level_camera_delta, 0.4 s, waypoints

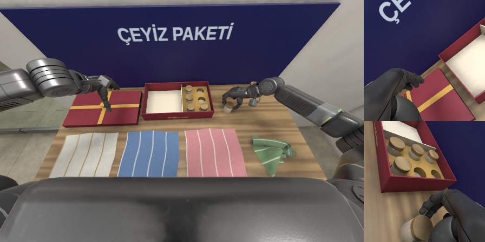R 273 555 417, 0 100 -1, -77 1 64, 47, tips 15 15 125, 24 78 126, 7 77 125, -10 40 66, -21 39 60. L -292 400 337, 0 100 0, 0 0 -100, 96, tips 15 12 123, 21 -106 124, 4 -106 125, -13 -107 122, -28 -104 102. Base. Head 0 60. Camera 613, 0 87 49, 100 0 0

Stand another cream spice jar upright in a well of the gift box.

R500500500500500500479t501509499i500493500m500494499r500500498l500500499 L500500500500500500500 B500500500
